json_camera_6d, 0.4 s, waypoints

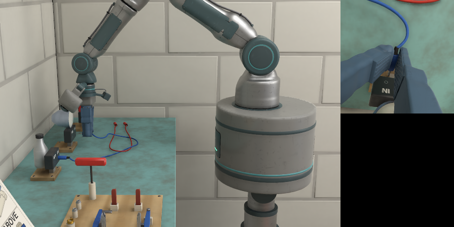R -294 70 1690, 1 99 17, -2 17 -99, 7. Base. Camera 552, 0 -97 -26
{"arm": {"position": [-0.294, 0.070, 1.690], "rotation": [1.000, -0.003, -0.022, -0.021, 0.171, -0.985], "gripper": 0.007}, "base": [0.000, 0.000, 0.000]}

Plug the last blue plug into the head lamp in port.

{"arm": {"position": [-0.304, 0.070, 1.691], "rotation": [1.000, -0.004, -0.022, -0.021, 0.171, -0.985], "gripper": 0.000}, "base": [0.000, 0.000, 0.000]}
